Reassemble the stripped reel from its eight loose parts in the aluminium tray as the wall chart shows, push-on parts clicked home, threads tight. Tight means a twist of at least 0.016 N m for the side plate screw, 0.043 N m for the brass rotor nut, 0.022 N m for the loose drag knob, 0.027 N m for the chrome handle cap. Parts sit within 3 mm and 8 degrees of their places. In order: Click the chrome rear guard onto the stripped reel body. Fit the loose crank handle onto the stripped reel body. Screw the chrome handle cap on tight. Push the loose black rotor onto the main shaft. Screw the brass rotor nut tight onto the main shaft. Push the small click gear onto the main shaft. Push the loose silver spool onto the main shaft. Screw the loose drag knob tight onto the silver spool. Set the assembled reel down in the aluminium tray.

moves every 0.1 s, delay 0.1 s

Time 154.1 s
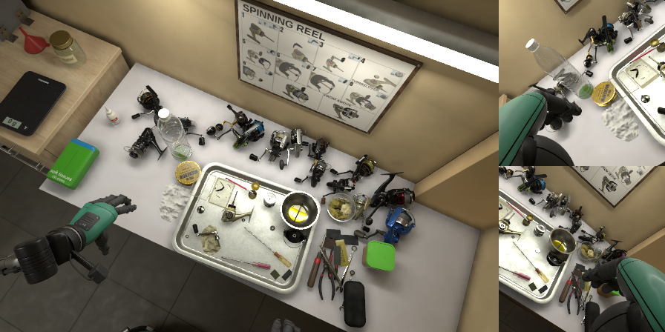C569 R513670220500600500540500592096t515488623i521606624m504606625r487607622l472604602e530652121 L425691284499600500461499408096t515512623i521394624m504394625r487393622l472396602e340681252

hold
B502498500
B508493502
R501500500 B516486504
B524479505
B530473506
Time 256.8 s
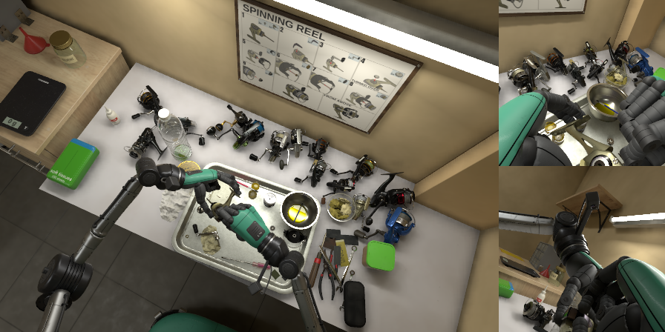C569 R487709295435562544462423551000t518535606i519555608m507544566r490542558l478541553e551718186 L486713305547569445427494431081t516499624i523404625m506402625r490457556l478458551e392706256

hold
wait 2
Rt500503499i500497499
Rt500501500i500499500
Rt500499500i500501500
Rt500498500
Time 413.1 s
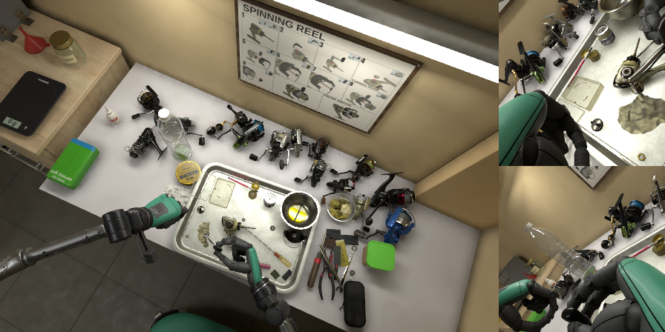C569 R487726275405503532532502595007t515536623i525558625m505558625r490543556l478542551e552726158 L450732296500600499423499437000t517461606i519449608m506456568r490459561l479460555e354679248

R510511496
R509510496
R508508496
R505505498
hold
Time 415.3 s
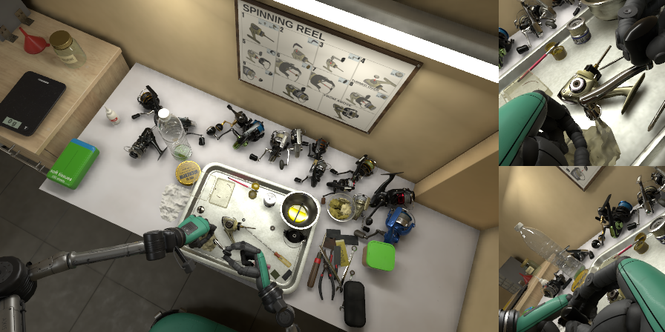C569 R492732273405503532532502595007t517536624i524558625m508557624r490543556l478542551e547729153 L471756286516598486435499424000t517461606i519449608m506456568r490459561l479460555e366693253

L500507499t502484490i503514489m500500499r500499499
L500504500t503481487i504517487m500499498r500499498l500499498
Lt503481488m500500497r500499497
Lm500500497l500499498
Lm500500497r500499498l500500498
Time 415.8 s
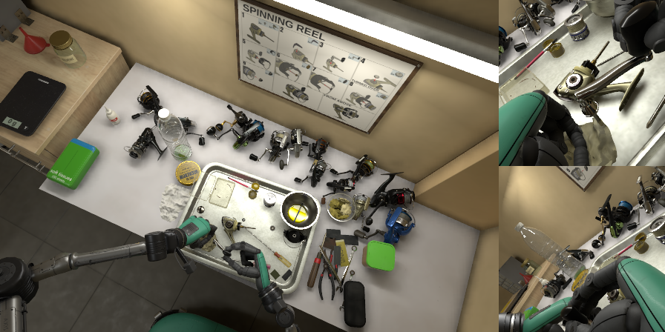C569 R492732273405503532532502595007t517536624i524558625m508557624r490543556l478542551e547729153 L471757286516598486435500424000t518460605i520450607m506456565r490458558l478459553e366694253

Lm500499498r499499498l500500498
R500498500
R500494501t504534483i496482492
R499491501
R499491501
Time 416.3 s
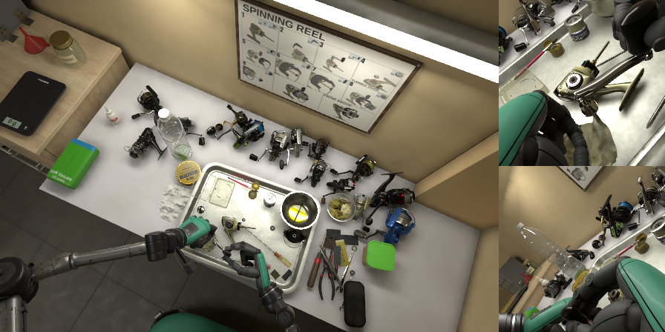C569 R492731273405503532532502595007t517536624i524559625m508557624r490543556l478542551e549728154 L471757286516598486435500424000t518460605i520450607m506455563r490457556l478459551e366694253

R499491500
R499490500
R501490501
R502491502
R503490502
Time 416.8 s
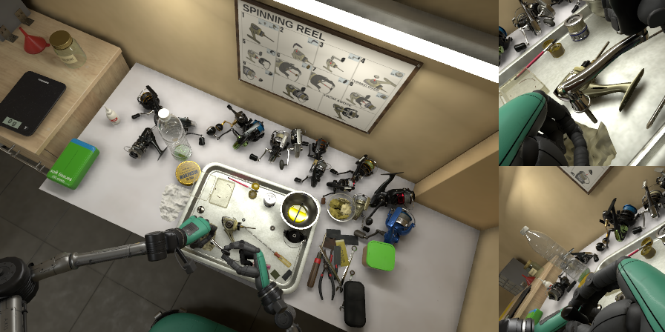C569 R491726273405503532532502595007t517536624i524559625m508557624r490543556l478542551e553726155 L471757286516598486435500424000t518460605i520450607m506455563r490457556l478459551e366694253

R503490502
R504490503
R504491503i497483493
R503493502
R501496501
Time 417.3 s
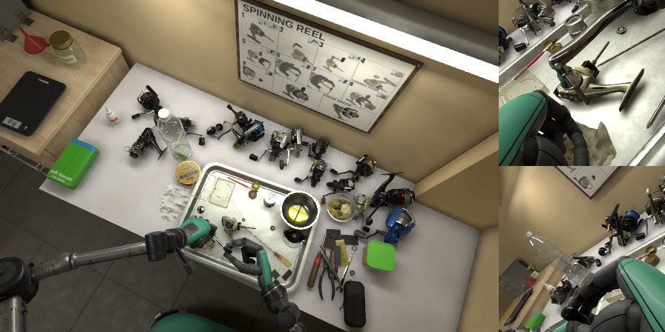C569 R493721275405503532532502595007t517536624i525558625m508557624r490543556l478542551e556723157 L471757286516598486435500424000t518460605i520450607m506455563r490457556l478459551e366694253

hold
hold
hold
R504501506500501500500 L498496500
R507502511 L497487501
R509502514500502500500 L497479503i504517487
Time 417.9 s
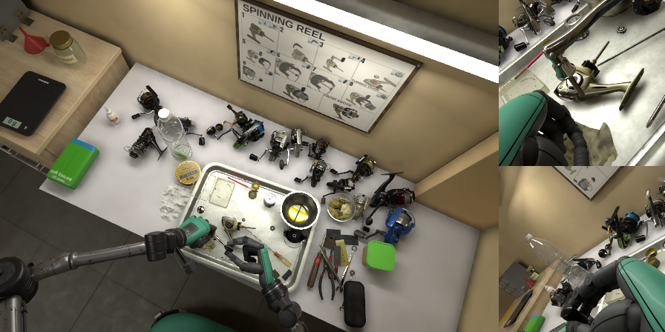C569 R495721277405503533533502595007t517536624i525558625m508557624r490543556l478542551e556723158 L470755286516598486435499424000t517459606i519450607m506455563r490457556l478459551e366693253

R508502513501502500500 L497478504500501500500
R508502512501503500500 L497478506502507501500t503481487
R508503512 L498479508504513503500
R508503512500503500500 L499479511505517503500
R507504511 L499480513505518503500e504485507
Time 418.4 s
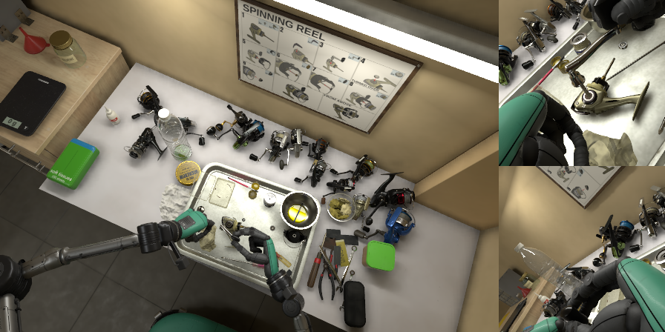C569 R499722283407503536536501593007t517536624i525558625m508557624r490543556l478542551e553725162 L469745289511599488424501435000t517459606i519450607m506455563r490457556l478459551e365688254

R505505507501502500500 L498480514505518503500
R503507504502501499500 L498480513505517504500t502486490i503513490m500499498r500499498l500499499
R501508502502501498500 L498481512505517504500t501490493i502509494m500499497l500499498
R501508501502500498500 L499480513505517503500t501495496i501504497r500499498
R500505500 L499480513505518503500t500500499i500499500m500499498r500499498l500499499
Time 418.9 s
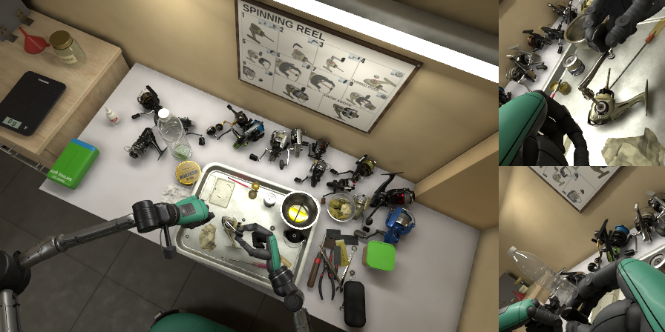C569 R501726286407504538538498593007t517536624i525558625m508557624r490543556l478542551e548728162 L468735297503600495408500460000t517460606i519450607m506454560r490456554l478458549e367682257

L499482512505517503500t500501499m500501502r500500501l501501502
L499488508504511502500i500499500m500502505r500501503l501502503
Lm500502506r500502505l501502504
Lt501496498i501504498m500501505r500502504l501501504
Lt502489493i503510493
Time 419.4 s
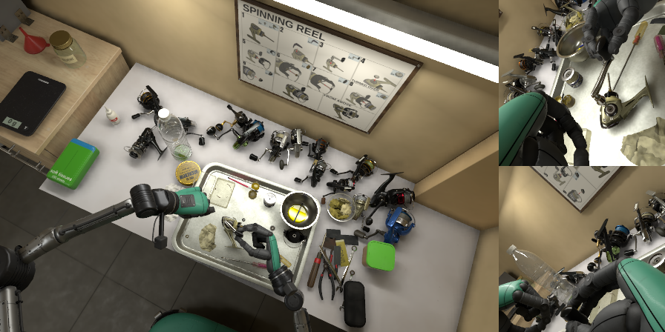C569 R500727285407504537537497593007t517536624i525558625m508557624r490543556l478542551e547729162 L467730300499600500403499476000t517461605i520449607m506456566r490458559l478459553e369681259

Lt503482488i504516488m500499500r500499500l501500500
R501500500501500500500 Lt502487492i503511492m500500497r500499497l500499498
R501501500502499499500 Lt502492495i502506496
R500502500503499498500 Lt501497498i501502499m500500497l500499498
R500501500503498497500 Lt500501500i500499501m500500497r500499498l500499498
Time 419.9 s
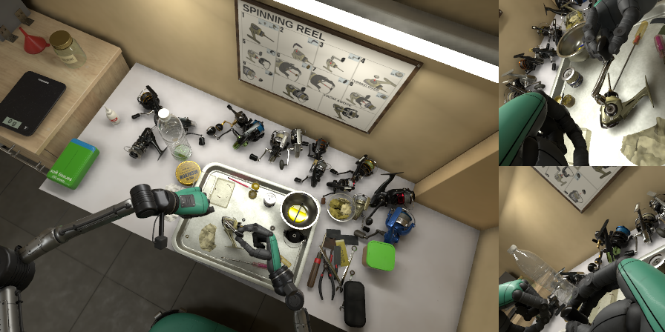C569 R501727285407504537537495593007t517536624i525558625m508557624r490543556l478542551e545730162 L467731300499600500403499475000t517460605i520450606m506456564r490458557l478458552e369681259

R500501500503498497500 Li500498501m500499500r500499499l500500499
R501502500503498497500t505534482i496484493 Lm500500503r500500501l501501502
R500503500503499497500 Lm500500504r500501503
R500502500503499497500 Lt501493496i502507496m500501504r500501504l501501503
R500501500502499498500 Lt502486491i503513490m500500502r500501502
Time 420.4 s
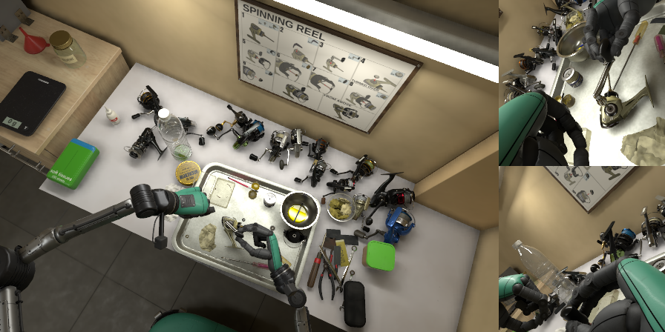C569 R501728285406507534533488593007t517536623i525559625m508557624r490543556l478542551e543731163 L467731300499600500403499475000t517460605i521449607m506456566r490458559l479459553e369681259

R501501499501499499500 Lt503483489i503515488m500500499r500500499l500500499
Lt502488493i500510493m500500497r500499497
R500500500 Lt502493496i501507496m500500497l500499498
Lt502498498i501502498m500500497r500499497l500499498
Lt502503501i501498501m500500497l500499498
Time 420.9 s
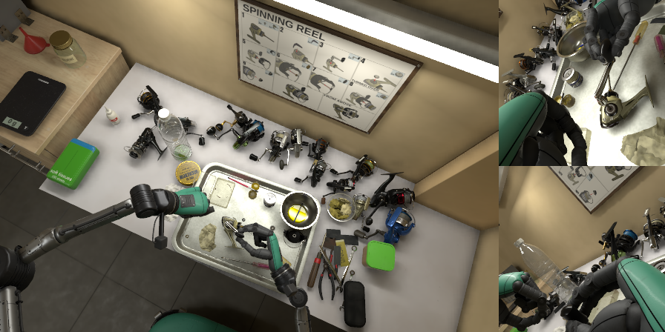C569 R501729285406508534533487594007t517536623i525559625m508557624r490543556l478542551e542732163 L467731300499600500403499475000t516459604i520450606m507456564r490457557l478459552e369681259

R499500499502500499500 Lm500499499r499500499l500500499
R498500498503501498500 Li500498501m500500502r500501502l501501502
R498501498503501498500 Lt500498498i500502498m500500504r500501504l501501503
R499502499 Lt501489494i502510493m500501504
R500502500501500499500 Lt502482489i503516488m500500501r500500501
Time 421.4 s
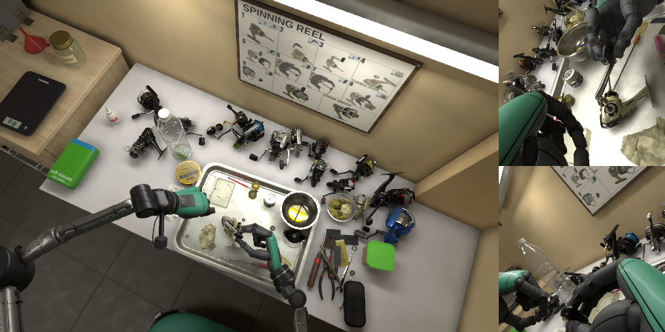C569 R500729285407509535533483593007t517536623i525559625m508557624r490543556l478542551e541733163 L467731300499600500403499475000t517460604i520449606m507456566r490458559l479459553e369681259

R500502500 Lt503485491i504514490m500499498r500499498l500499498
R500502499501500499500t505533483i496484494m496483491 Lt502490495i503509495m500500497
R499502499502500498500e501500500 Lt501495498i502505498m500500497r500499497
R499502499502500498500 Lt501500500i501500500m500500497l500499498
R499503499502500498500 Lt500503501i500498501m500499498r499499498
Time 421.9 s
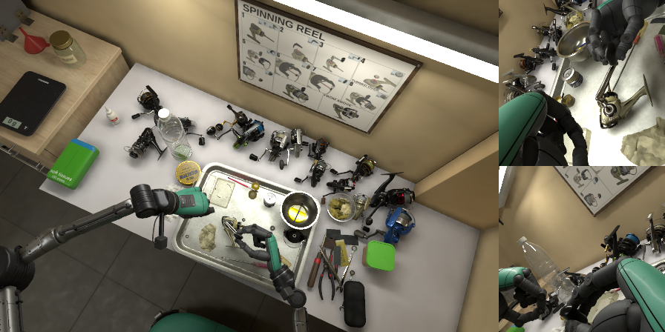C569 R500731285407510535532480593007t518536624i526559626m510557624r490543556l478542551e540733162 L467731300499600500403499475000t517459604i522450606m507456562r490457556l478458551e369681259

Lm500500502r499500501l500500501
Lm500500504r500501503l501501503
Lt501493496i501507496m500501505r500502504l501502504
Lt503485491i503513490r500501502l501501502
Lt503482489i503515488m500500499r500500499l500500499
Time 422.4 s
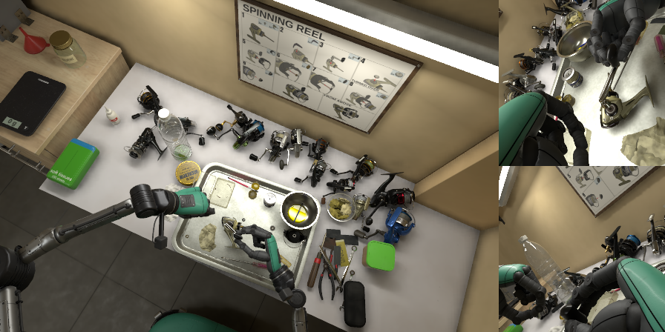C569 R500731284407511535532479592007t518536624i526559626m510557624r490543556l478542551e540733162 L467731300499600500403499475000t517460604i522450606m507456566r490458559l479459554e369681259

R500500500 Lt502488493i501510493m500500497r500499497
R500502500 Lt502493496i502507496l500499498
R501504500 Lt501498499i501502499m500500497r500499498l500499498
R501505500 Lt501502501i501498501m500499497r500499498l500499498
R501504501i496484494m495483490 Lm500499500r500499500l501500500
